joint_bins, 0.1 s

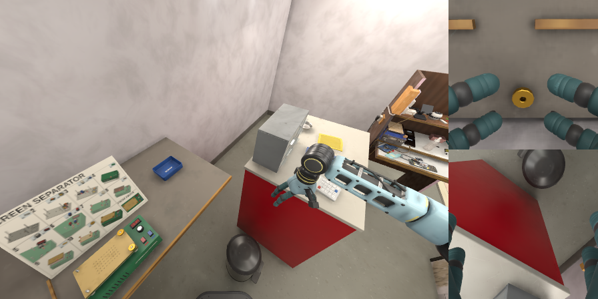R joints 47 61 -56 115 70 -94 -42, 418 -256 255, 0 0 -100, 0 100 0, 112, tips 19 -66 131, 19 66 131, -19 66 131, -19 -66 131. L joints -31 27 68 57 41 -75 -26, 4 668 32, 1 -1 -100, -61 -79 0, 34, tips 19 25 109, 19 -25 109, -19 -25 110, -19 25 110. Torso joints 920. Base. Head 0 43. Camera 134 1 776, 73 0 -68, 0 -100 0

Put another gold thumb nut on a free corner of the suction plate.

128 128 128 128 128 128 128 255 128 128 128 128 128 128 128 128 128 128 128 128 131 131 126 118 128 133 124 77 128 128 128 128 128 128 128 128 128 128 128 128 128 128 128 128 128 128
